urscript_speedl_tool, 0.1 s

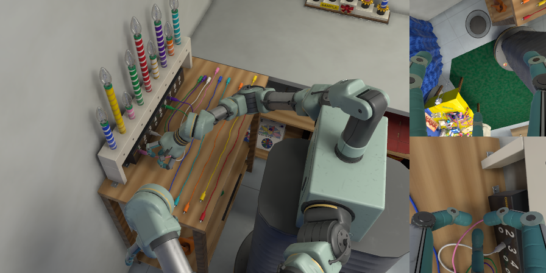R -205 1230 780, -62 78 0, -39 -32 86, 20, tips 0 -18 133, 16 9 133, -16 9 132. L -122 940 332, 0 100 0, 27 0 96, 142, tips 0 82 147, 71 -41 147, -71 -41 147. Base. Camera 1303, -2 82 58, 100 3 0

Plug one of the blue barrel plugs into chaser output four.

speedl(in_tool([0.064, -0.121, -0.021, 0.68, 0.28, -0.94]), a=5) # right
rq_move(219) # right
set_thumb([0.000, 0.000, 0.000]) # right
set_index([0.000, 0.000, 0.000]) # right
set_middle([0.000, 0.000, 0.000]) # right
speedl(in_tool([0.000, 0.000, 0.000, 0.00, 0.00, 0.00]), a=5) # left
rq_move(0) # left
set_thumb([0.000, 0.000, 0.000]) # left
set_index([0.000, 0.000, 0.000]) # left
set_middle([0.000, 0.000, 0.000]) # left
set_base([0.000, 0.000, 0.00])
